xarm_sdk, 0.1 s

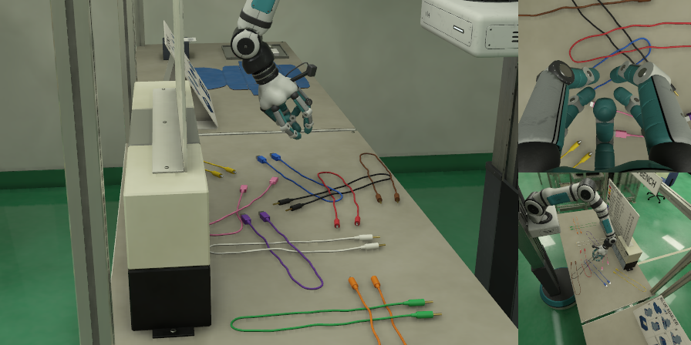R 409 -223 151, -50 -1 -86, 78 43 -46, 28, tips 0 -24 146, 23 -8 147, 12 16 147, 13 -17 94, -19 -7 147. Base. Camera 724 1569 716, -11 -93 -35, -99 12 0
arm.set_servo_cartesian([409.3, -222.6, 151.1, -152.0, -11.9, 112.5])
arm.set_gripper_position(149)
arm.move_thumb(0.0, -24.0, 146.4)
arm.move_index(23.4, -7.5, 146.7)
arm.move_middle(11.9, 16.5, 146.7)
arm.move_ring(12.6, -17.0, 93.7)
arm.move_little(-19.3, -6.6, 146.6)
base.move(0.0, 0.0, 0.0)

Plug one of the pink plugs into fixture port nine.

arm.set_servo_cartesian([420.3, -215.1, 152.6, -149.5, -12.6, 126.2])
arm.set_gripper_position(148)
arm.move_index(23.5, -7.1, 146.4)
arm.move_middle(11.9, 16.4, 146.7)
arm.move_ring(12.5, -17.3, 93.7)
arm.move_little(-19.7, -6.5, 146.9)
base.move(-0.1, 0.0, 0.0)
